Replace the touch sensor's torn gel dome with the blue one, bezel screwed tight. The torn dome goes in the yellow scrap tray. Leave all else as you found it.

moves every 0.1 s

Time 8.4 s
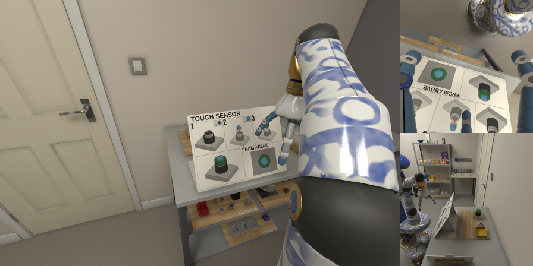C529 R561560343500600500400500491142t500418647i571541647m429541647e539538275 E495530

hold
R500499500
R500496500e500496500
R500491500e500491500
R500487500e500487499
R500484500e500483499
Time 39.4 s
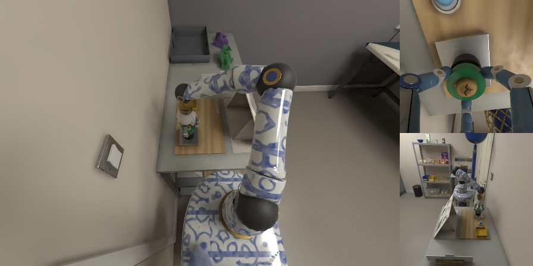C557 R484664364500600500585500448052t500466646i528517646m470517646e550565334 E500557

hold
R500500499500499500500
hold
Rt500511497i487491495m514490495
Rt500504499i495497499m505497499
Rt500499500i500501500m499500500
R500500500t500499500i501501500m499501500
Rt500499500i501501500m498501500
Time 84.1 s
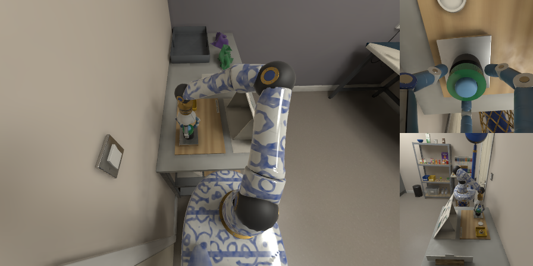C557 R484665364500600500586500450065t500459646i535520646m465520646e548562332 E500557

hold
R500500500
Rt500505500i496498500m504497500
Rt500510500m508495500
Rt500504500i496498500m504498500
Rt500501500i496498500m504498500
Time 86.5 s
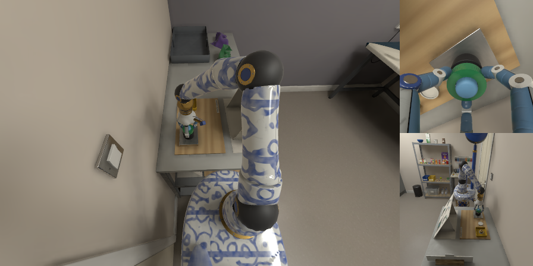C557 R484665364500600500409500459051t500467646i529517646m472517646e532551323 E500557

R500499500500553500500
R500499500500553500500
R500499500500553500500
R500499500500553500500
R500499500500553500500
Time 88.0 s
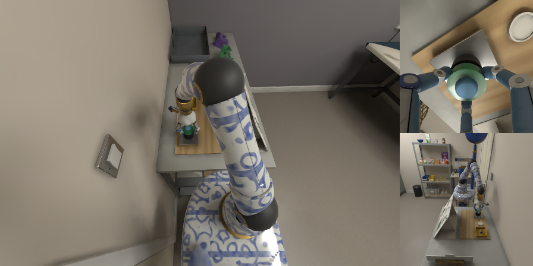C557 R484665364500600500589500546051t500467646i529517646m471517646e509547310 E500557

R500499500500553500500
R500500500500553500500t500523491i472483486m528483486
R500499500500553500500
R500499500500553500500
R500500500500553500500
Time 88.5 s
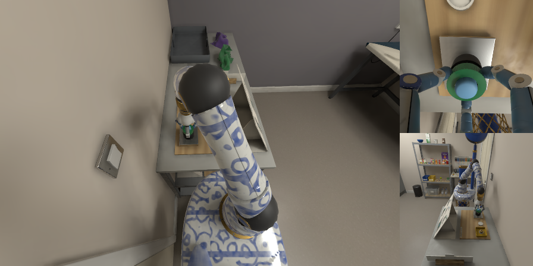C557 R484665363500600500586500448051t500467646i529517646m471517646e502548306 E500557

R500500500500553500500
R501500500500553500500
R501499500500540500500e482505491
R500499500500519500500
hold
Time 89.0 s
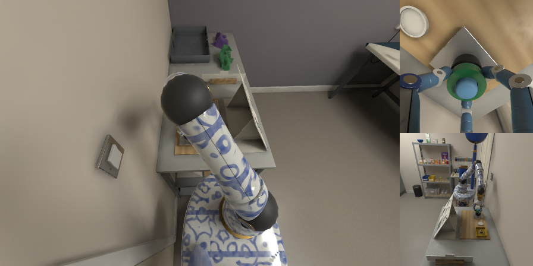C557 R484666364500600500534500406051t500467646i529517646m471517646e494550302 E500557

hold
Rt500518494i478486490m522486490
Rt500506499i492495498m508495498
Rt500499500i501500500m500501500
Rt500499500m499501500
Rt500499500i501501500m499501500
Rt500498500i501501500m499501500
Rt500495500i504502500m496502500
Ri505502500m496502500
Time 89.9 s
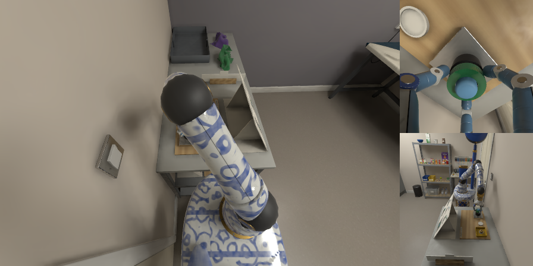C557 R484666364500600500534500406059t500462647i532519646m468519647e494550302 E500557

Ri503501500
hold
R500500500500496500500
R500500500500478500500
R501500500500459500500
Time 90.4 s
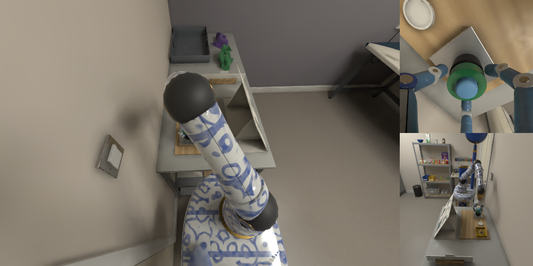C557 R484666364500600500555500417065t500459647i535520646m465520647e495550302 E500557

R501500500500451500500
R500500500500450500500
R500499500500450500500
R500499500501449500500
R501500500501449500500
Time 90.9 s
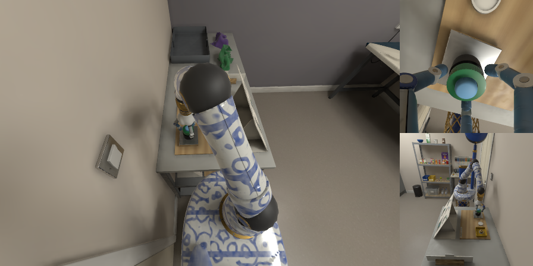C557 R484666364500600500600500499065t500459647i535520646m465520647e502548306 E500557

R500500500500450500500
R500499500500450500500
R500499500500449500500
R500500500500449500500
R500500500500450500500
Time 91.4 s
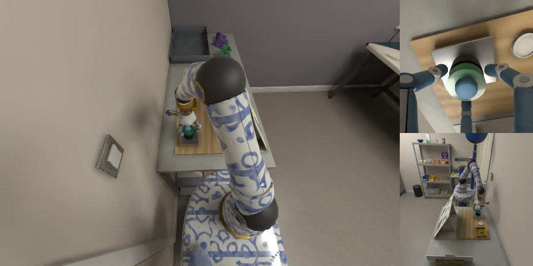C557 R484666364500600500564500577065t500459647i535520646m465520647e510547310 E500557

R501500500500450500500
R501500500500450500500
R500500500499450500500
R500500500499449500500
R500500500500449500500
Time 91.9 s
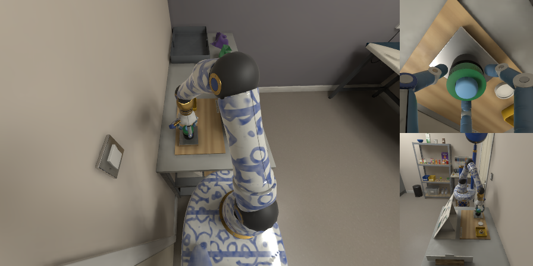C557 R484666364500600500472500596065t500459647i535520646m465520647e517547314 E500557

R500499500500450500500
R500499500500450500500
R500500500500449500500
R500500500500449500500
R500500500500450500500
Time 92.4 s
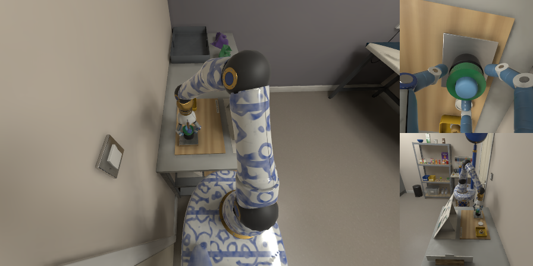C557 R484666364500600500402500521065t500459647i535520646m465520647e524548318 E500557

R500500500500450500500
R500500500500450500500
R501500500500450500500
R500500500500449500500
R500500500500449500500
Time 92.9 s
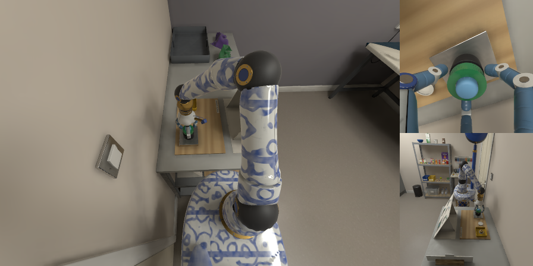C557 R484666364501600500428500430065t500459647i535520646m465520647e531551323 E500557

R500500499500450501500
R500500500500450501500
R500500500500453500500
R500500500500471500500
R500500500500490500500
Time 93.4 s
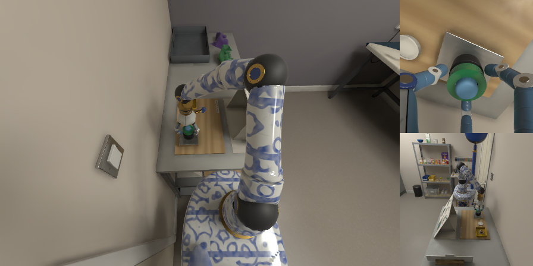C557 R484666364500600500495500400065t500459647i535520646m465520647e538555327 E500557

hold
Rt500503500i498499500m502499500
Rt500505500i496498500m504498500
Rt500505500
Rt500505500i496498500m504498500
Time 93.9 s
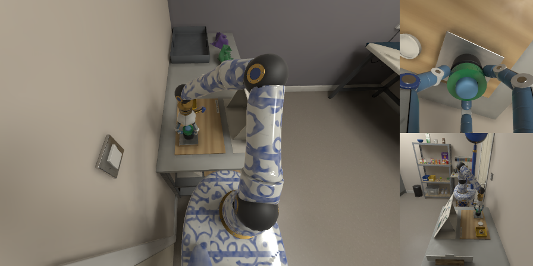C557 R484666364500600500495500400058t500463647i532519646m468519647e538555327 E500557

Rt500505500i496498500m504497500
Rt500502500i501500500m504497500
Rt500505498i493496498m507496498
Rt500516494i480488492m520489492
Rt500526489i468482484m530482484
Rt500527489i467481483m532481483
R501499499500504500500m531482483
R501499499500522500500t500525490i469481484
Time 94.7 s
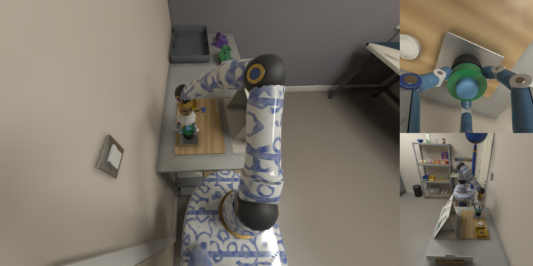C557 R484666364500600500494500400051t500467646i529517646m471517646e538555327 E500557

R500499499500541500500m531483484
R500499499500550500500i470481484
R500499500500551500500
R500499500500551500500
R500499499500551500500t500524491i470482485m529483485
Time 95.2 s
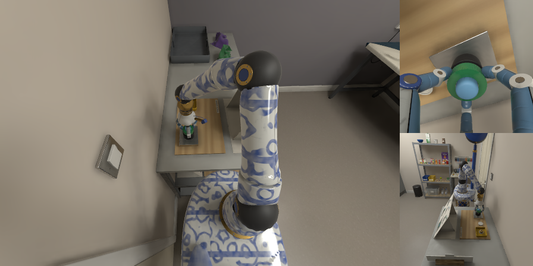C557 R484666364500600500417500444051t500467646i530517646m472517646e530551322 E500557

R500499499500551500500
R500499499500551500500
R500499500500551500500e490497494
R500499500500550500500
R500499500500551500500
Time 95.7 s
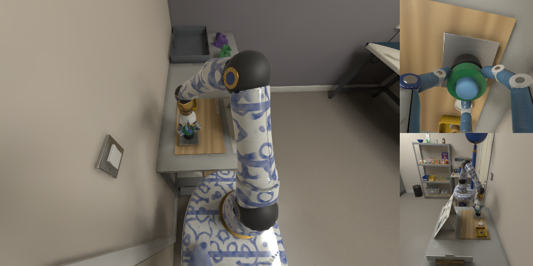C557 R484666364500600500404500529051t500467646i529517646m471516646e523548318 E500557

R499499500500551500500
R500499500500550500500
R500499500500551501500i471483486m529484486
R500499500500551500500
R499499500500551500500
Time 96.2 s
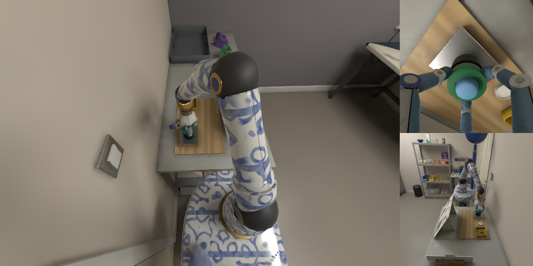C557 R484666364500600500480500598051t500467646i530517646m471516646e516547314 E500557

R499499500500551500500
R500499500500551500500t500524491i472482486m529485486
R500499501500551500500
R500499501500550500500
R500499501500550500500i472483486
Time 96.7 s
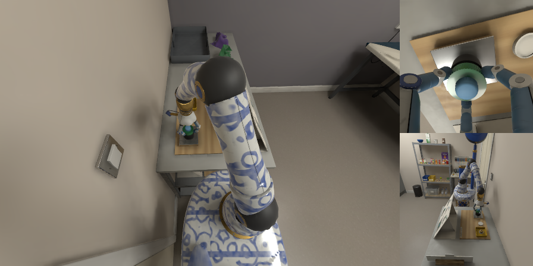C557 R484666364500600499571500571051t500467646i530517646m472516646e509547310 E500557

R500499501500551500500
R500499501500551500500
R500499501500551500500
R500499500500551500500
R501499500500550500500
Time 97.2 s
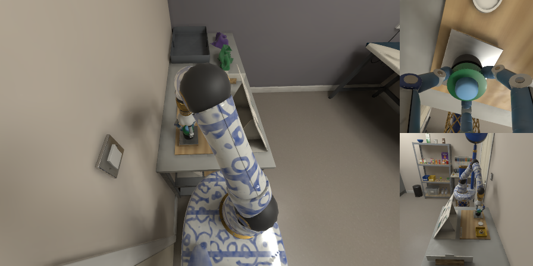C557 R484666363500600500599500489051t500467646i530517646m472517646e502548306 E500557

R501499500500544500500
R501499500500538500500t500523491m527484486
R501499500500530500500
R501499501500524500500
R501499500500518500500i470487486m525480486
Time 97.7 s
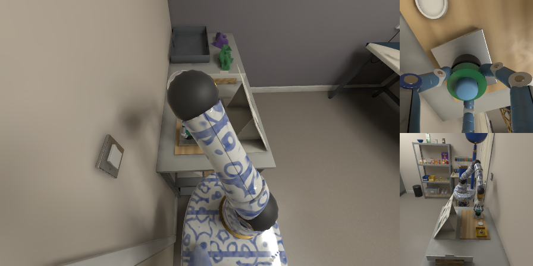C557 R484666364500600500564500423051t500467646i532512646m474521646e497549303 E500557

R501499500500513500500i469490487m523477487
R501499500500508500500i468492487m521476487
Rt500522492i468493487m521475487
Ri468494487m520474487
hold
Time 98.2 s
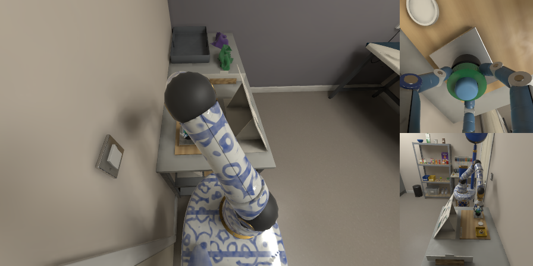C557 R484666363500600501555501416051t500467646i532512646m474521646e496550303 E500557

Ri467496488m519473487
R501499500499505500500
R501499500499509500500i467497488m519472487
R500499500
R500499500500504500500t501521492i467498488m518471487
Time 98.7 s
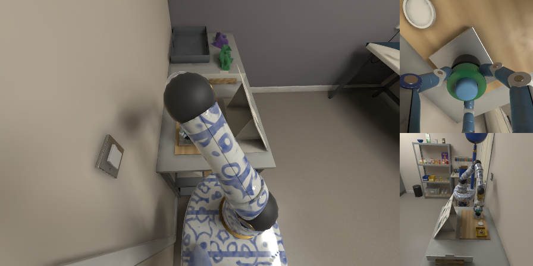C557 R484666364500600500550500413051t500467646i531512646m474521646e495550303 E500557

hold
Ri467500488m517470486
Rt500516494i475496491m516477490
Rt500506498i492499498m506493498
Rt500499500i501499500m500501500
Rt500499500i501500500m499501500
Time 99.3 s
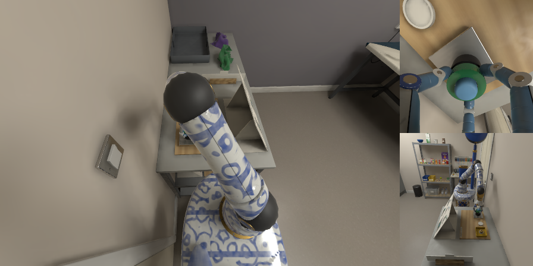C557 R484666364500600500549500413053t500466646i532513646m473522646e495550303 E500557

Rt500499500i501501500m498500500
Rt500498500i501501500m498500500
Rt500495500i504504500m495501500
Rt500495500i503505500m494499500
Ri502505500m495498500
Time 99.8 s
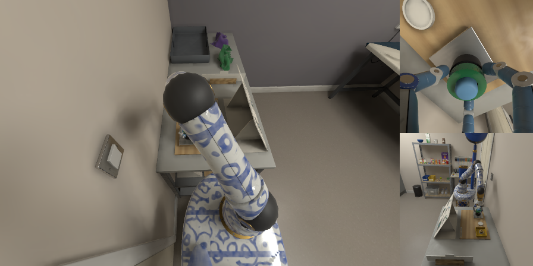C557 R484666364500600500548500412063t500461646i536516646m468523646e495550303 E500557

hold
R500498500t500497500i502503500m497500500
R500488500t500492500i506505500m492503500
R500476499500499500500t500491500i507506500m491504500
R501469499500495499500
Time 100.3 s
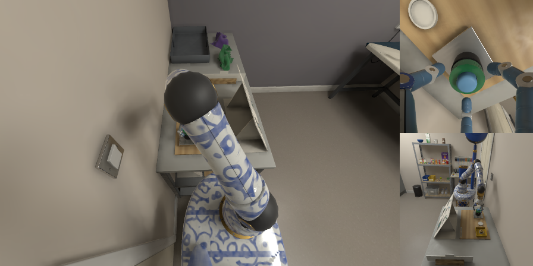C557 R484661363500600500548500412078t500453646i540523646m460524647e496548300 E500557

R501465500500490499500
R500464501500486500500
R500466500500485500500
R500470500500487500500
R500475500500489500500
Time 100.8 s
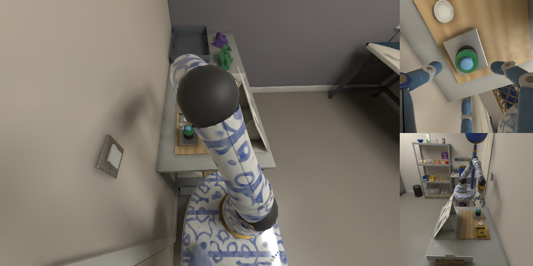C557 R484642364500600501567501426084t500450646i543525646m456525646e504540294 E500557

R501486500499493500500
hold
hold
hold
R500500500
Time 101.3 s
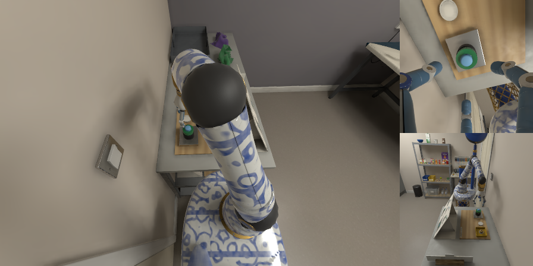C557 R484638364500600500572500431084t500450646i543525646m456525646e505540293 E500557

hold
hold
hold
hold
hold
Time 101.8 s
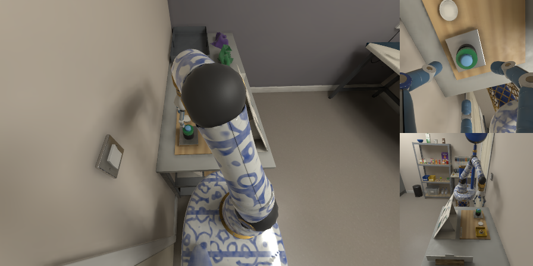C557 R484638364500600500572500430084t500450646i543525646m456525646e505540293 E500557

done
